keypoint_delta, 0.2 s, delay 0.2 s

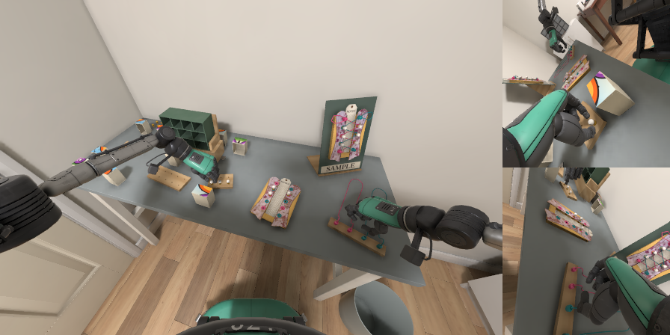R 326 488 229, 7 99 9, -57 -3 82, 7, tips 17 31 107, 18 63 107, 6 43 74, -10 40 66, -21 39 59. L -157 500 412, 14 98 16, -93 7 36, 8, tips 15 -30 125, 15 -63 125, 6 -43 74, -10 -41 66, -21 -39 60. Base. Head 0 41. Camera 537, 0 72 69, 100 0 0

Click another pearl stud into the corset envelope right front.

R500500500503500496497500503t500500500i500500500m499500500r500500500l501500500 L500505499500499502500499501t500501500i500499500m500501499r500500500l500500500 B500500500
